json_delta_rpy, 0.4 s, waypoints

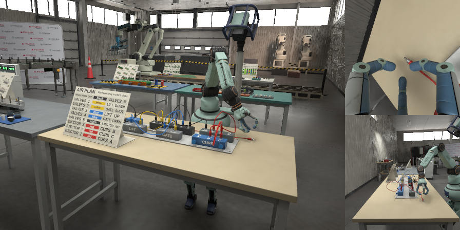R 414 392 63, -1 58 -82, 0 -82 -58, 33, tips 0 -25 133, 22 12 133, -21 12 133. Base. Camera 1882 532 510, -88 -39 -25, -41 91 3

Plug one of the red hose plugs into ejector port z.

{"arm": {"position": {"x": 5.5, "y": -6.0, "z": -31.4}, "rotation": {"roll": 0.0, "pitch": -0.3, "yaw": -0.1}, "grip": 0.23, "thumb": {"thumb_x": 0.0, "thumb_y": -0.6, "thumb_z": -0.3}, "index": {"index_x": 0.0, "index_y": 0.0, "index_z": 0.4}, "middle": {"middle_x": -0.2, "middle_y": 0.5, "middle_z": -0.3}}, "base": {"forward": 0.0, "left": -0.1, "turn_left": 0.0}}
